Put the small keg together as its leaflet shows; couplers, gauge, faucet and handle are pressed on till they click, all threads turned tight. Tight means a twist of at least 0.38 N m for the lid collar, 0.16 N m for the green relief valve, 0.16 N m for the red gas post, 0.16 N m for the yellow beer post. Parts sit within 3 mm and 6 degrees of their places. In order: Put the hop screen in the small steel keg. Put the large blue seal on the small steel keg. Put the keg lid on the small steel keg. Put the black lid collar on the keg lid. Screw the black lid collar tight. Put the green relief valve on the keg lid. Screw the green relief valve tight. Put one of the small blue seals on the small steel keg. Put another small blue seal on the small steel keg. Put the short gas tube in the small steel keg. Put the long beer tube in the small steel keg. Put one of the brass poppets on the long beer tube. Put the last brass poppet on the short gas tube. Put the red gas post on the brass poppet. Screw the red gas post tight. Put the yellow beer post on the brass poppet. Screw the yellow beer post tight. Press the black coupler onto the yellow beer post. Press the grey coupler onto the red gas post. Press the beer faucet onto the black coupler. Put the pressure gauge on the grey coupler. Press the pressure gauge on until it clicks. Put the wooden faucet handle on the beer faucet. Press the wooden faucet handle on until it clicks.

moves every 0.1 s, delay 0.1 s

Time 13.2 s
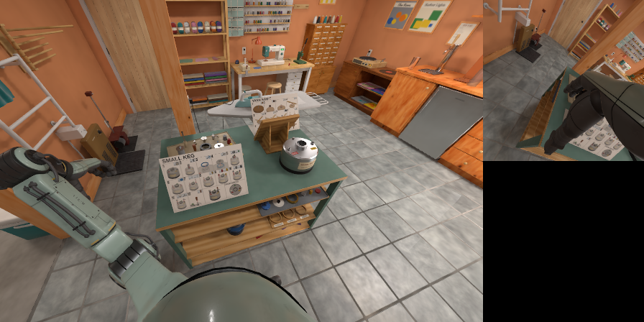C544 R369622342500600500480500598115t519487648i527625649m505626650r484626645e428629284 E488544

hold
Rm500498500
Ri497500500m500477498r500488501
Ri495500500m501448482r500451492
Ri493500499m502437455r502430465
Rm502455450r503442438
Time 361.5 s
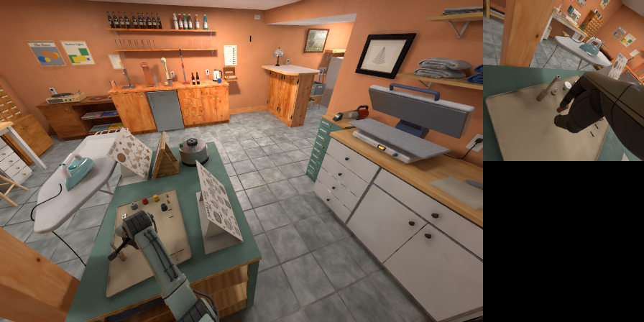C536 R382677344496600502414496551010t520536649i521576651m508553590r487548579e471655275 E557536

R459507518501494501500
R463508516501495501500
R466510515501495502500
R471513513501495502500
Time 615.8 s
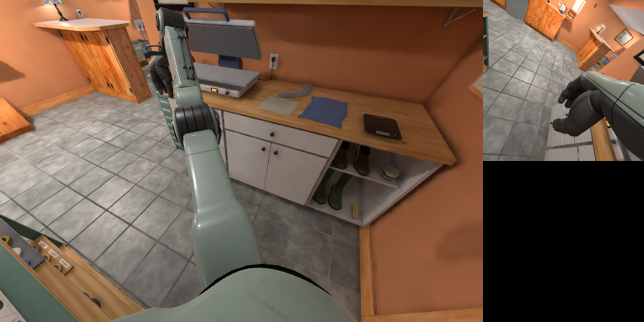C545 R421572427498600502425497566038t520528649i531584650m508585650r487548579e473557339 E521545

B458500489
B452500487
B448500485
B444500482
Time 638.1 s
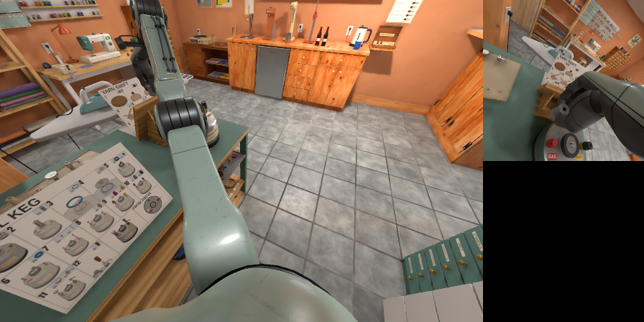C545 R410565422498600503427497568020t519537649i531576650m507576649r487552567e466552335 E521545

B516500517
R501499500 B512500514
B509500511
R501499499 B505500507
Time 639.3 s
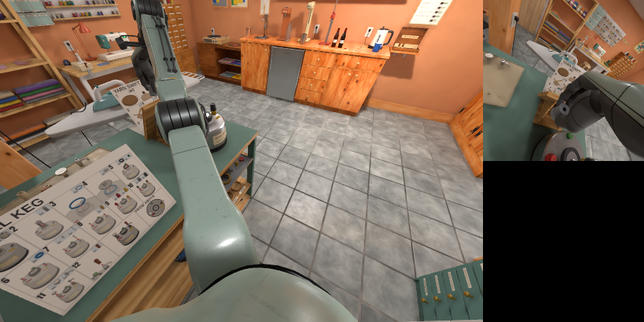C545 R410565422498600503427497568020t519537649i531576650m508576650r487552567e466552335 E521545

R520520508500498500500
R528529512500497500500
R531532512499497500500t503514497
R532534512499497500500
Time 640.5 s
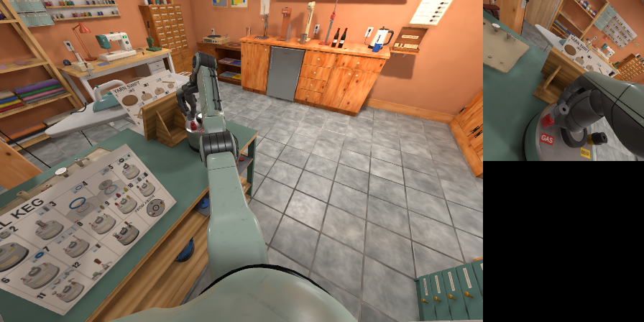C545 R439601433497600502420497560020t520537649i531576650m508576650r487552567e484579341 E521545

R500502500
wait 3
R500500500
hold
hold
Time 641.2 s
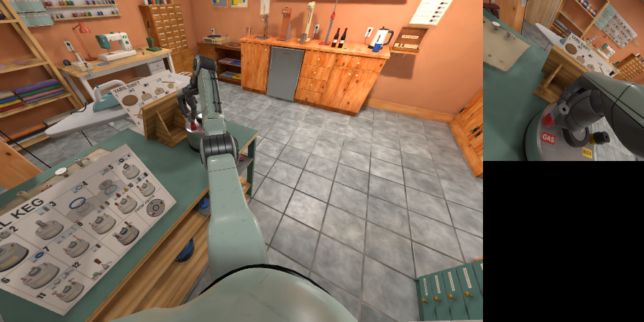C545 R439603433498600502420497560020t520537649i531576650m508576650r487552567e484581341 E521545

R501502500
R503504499
R502505499
R501506500
R500507500
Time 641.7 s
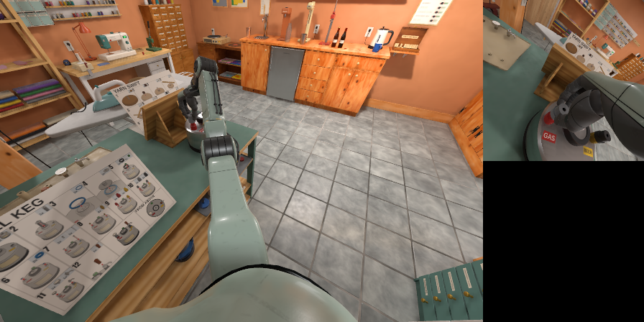C545 R439604433498600502420497560020t520537649i531576650m508576650r487552567e484582341 E521545

R500507500
R500506500
R500506500
R500504500
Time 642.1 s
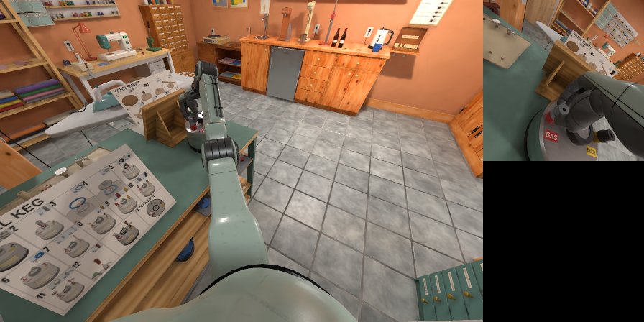C545 R439607433498600502420497560020t520537649i531576650m508576650r487552567e484584340 E521545

hold
hold
R500503500t502522493i498486496m499492497r500500501
R500505500t503527490i497484494m499490496
R500507500t503528490i497484494
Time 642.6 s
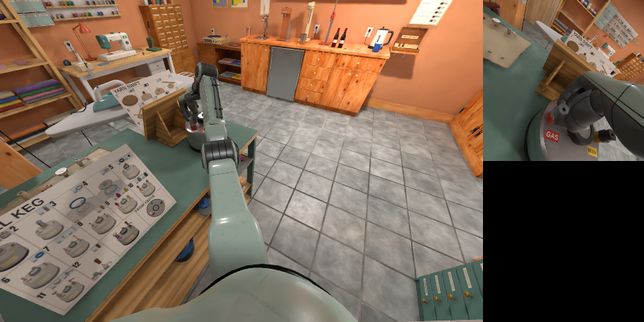C545 R439608433498600502420497560020t520537649i531576650m508576649r487552567e484585340 E521545

R500510500t504529490i497482494m500489496
R500514500r500500499
R500517501
R500521501t503530489i498485495m499488496
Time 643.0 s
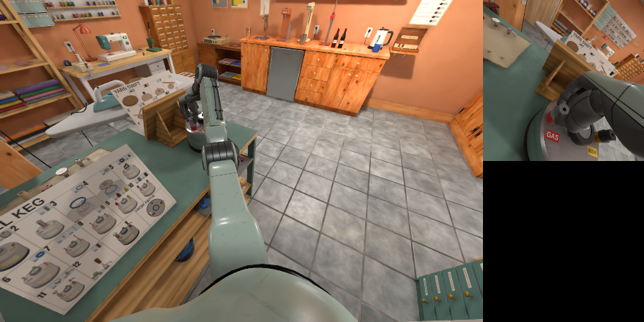C545 R439608433497600504420495560019t520537649i531575650m508575649r487552568e484587341 E521545

R500524501
R500527501
R500529501
R500530501
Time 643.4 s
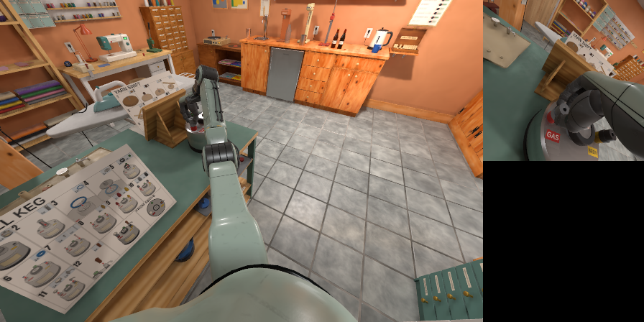C544 R439609434496600505420494560018t519537649i531575650m507574648r487552567e484588341 E521545

R500528502
R500521502
R500513502
R500507501
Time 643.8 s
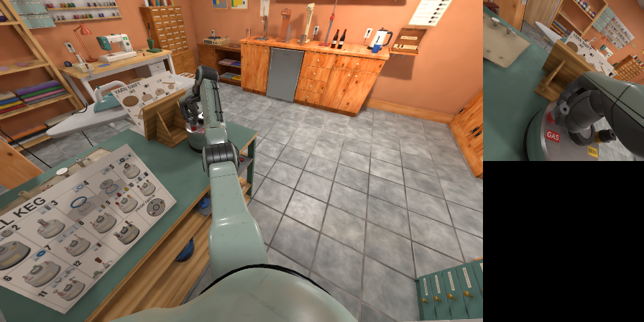C544 R439609434497600504420495560018t519537649i531575650m507575648r487552567e484588341 E521545

R500502501
R500502501
hold
hold
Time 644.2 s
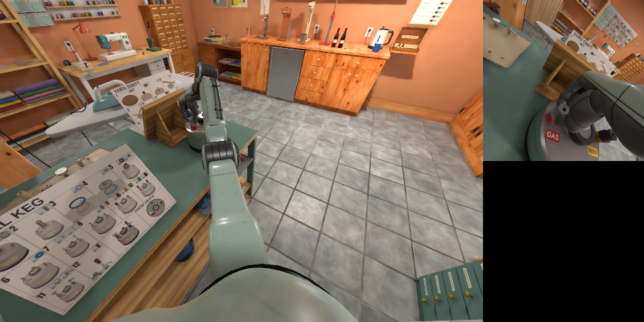C545 R439608433497600502420496560018t520537649i532575650m507574649r487552567e484586340 E521545

R500500500500500500500
hold
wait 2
Rt501518494i498491497m500493497
Rt500503500i500498500m500499500
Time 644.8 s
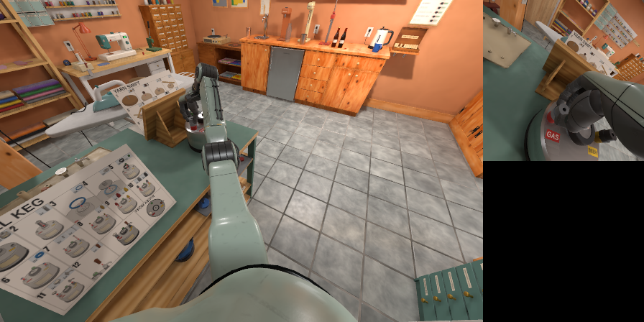C545 R439608433497600503420496560019t519537649i531575650m507574649r487552567e485587340 E521545

Rt500499500i500501500m500501500
hold
R500501500t500500499i500501500m500501500
Ri500501500m500501500
Rt500497499i500504499m500505500
Rt500493500i499507500m500509501r500498505
Ri499505500m501509501r500497508
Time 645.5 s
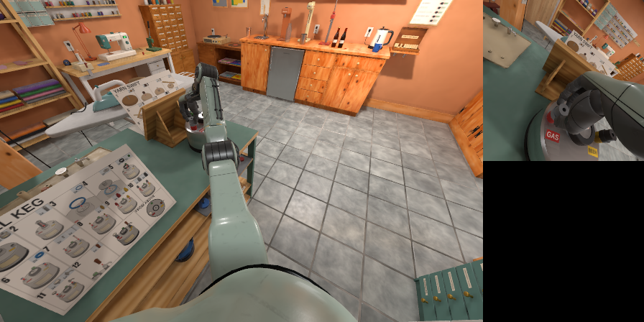C545 R439608433497600503420496560025t519534649i532578650m507577649r487552567e484586340 E521545

Rt500497500m501503501r500498509
Rt500501500m501499500r500499507
Rt500501500
Rt500501500m500499500r500500502
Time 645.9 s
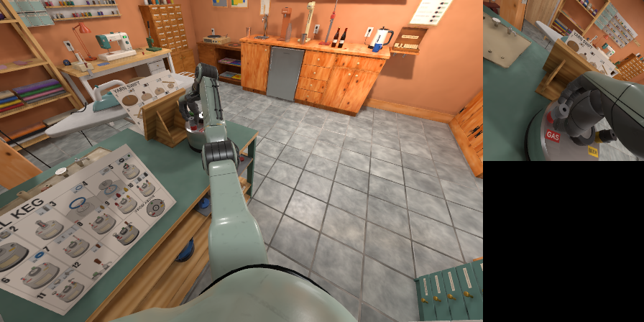C545 R439609433497600502420496560036t519529649i531583650m508584650r487549577e484586340 E521545

Rr500500501
Rr500500501
R500495500
R501482500
R503468498499499500500
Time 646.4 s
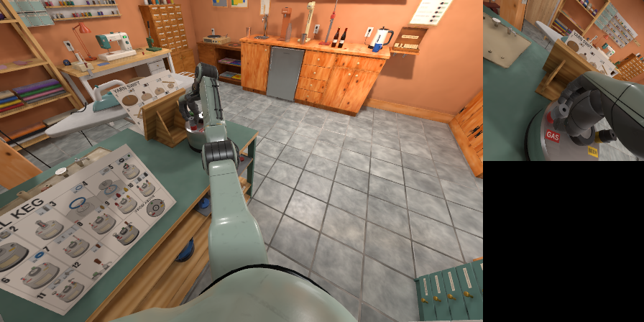C545 R439608433497600502420496560035t519529649i531583650m508583650r487549579e484586340 E521545

R506459494499496500500
R509454490500493500500
R511454486500492500500
R511454485500492500500
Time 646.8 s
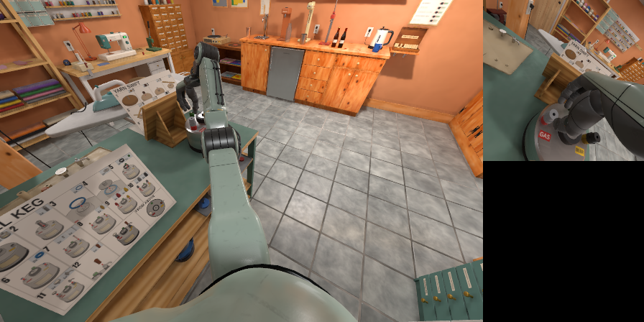C545 R442591430497600502417497555035t519529649i531583650m508583650r487549580e486574342 E521545

R512455485500492500500
R512458486500493500500
R510465488499494500500
R507473490499495500500
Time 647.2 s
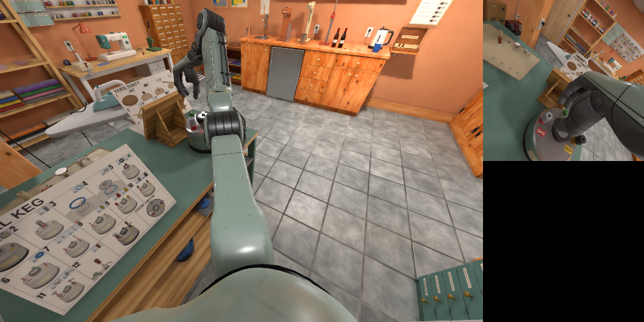C545 R447571424497600503411496545035t519529649i531583650m508583650r487549580e489562343 E521545

R505481493500497501500
R504487496500498501500
R502494498
hold
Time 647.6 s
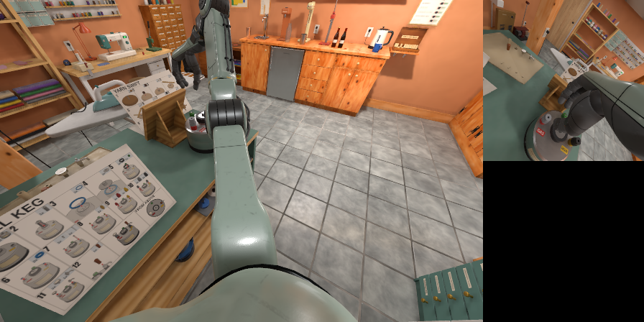C545 R450561421496600502408496540035t519529649i531583650m508583650r487549580e491555342 E521545

hold
R500500500
hold
B497500497
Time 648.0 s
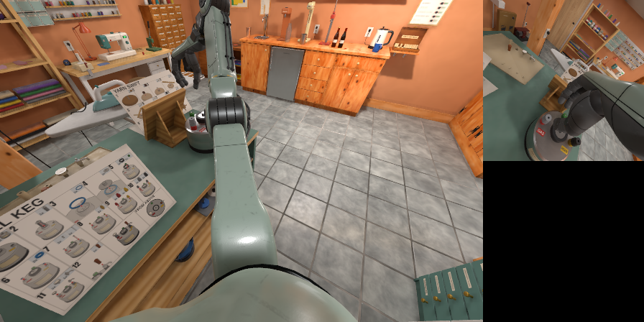C545 R450561420496600502408496540035t519529649i531583650m508583650r487549580e491554342 E521545

B493500493
B489500488
B485500485
B481500481
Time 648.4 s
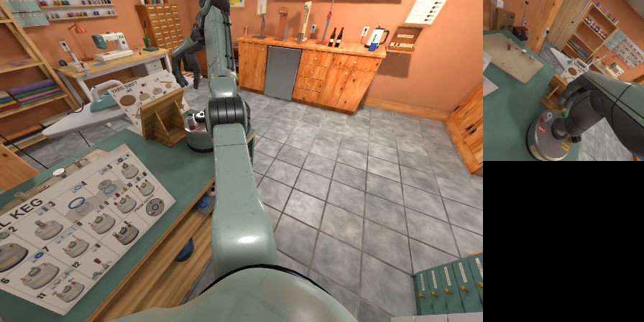C545 R450561420496600502408496540035t519529649i531583650m508583650r487549580e491554342 E521545

B478500477
R501500499 B474501473
B470501469
B467501467
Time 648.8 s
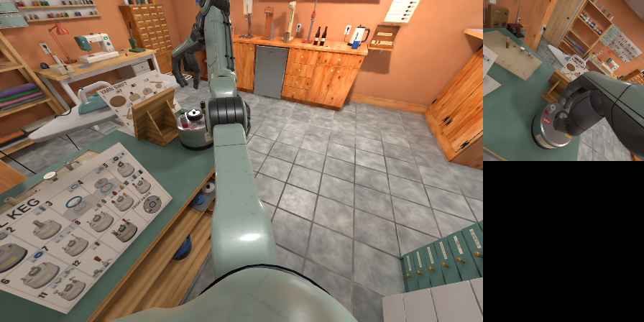C545 R450561420496600502408496540035t519529649i531583650m508583650r487549580e491554342 E521545

B464501464
B461502460
B457502456
R501499500 B454502454
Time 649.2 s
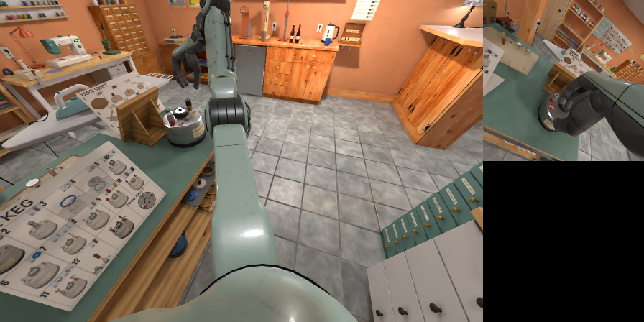C545 R450561420496600502408496540035t519529649i531583650m508583650r487549580e492555342 E521545

R500499499 B452502452
B449503448
R500500500 B446503446
B445503445
